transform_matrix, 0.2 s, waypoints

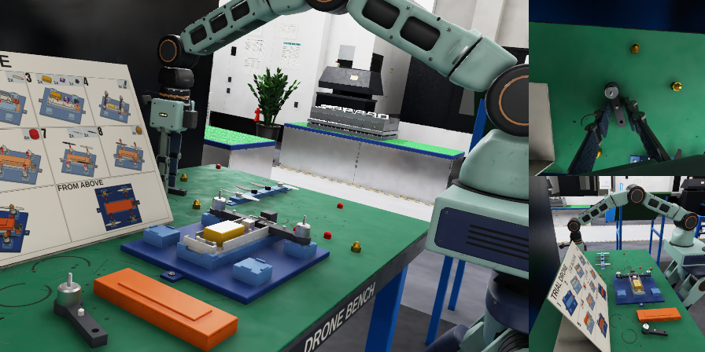R 676 49 22, 0 0 -100, 29 -96 0, 31. Base. Camera -10 855 287, 47 -86 -21, -85 -50 13
matrix: 0.957 0.291 -0.002 0.676 0.291 -0.957 -0.003 0.049 -0.003 0.002 -1.000 0.022; gripper: 0.031
base: 0.000 0.000 0.000

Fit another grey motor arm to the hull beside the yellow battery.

matrix: 0.957 0.291 -0.002 0.677 0.291 -0.957 -0.003 0.049 -0.002 0.002 -1.000 0.022; gripper: 0.009
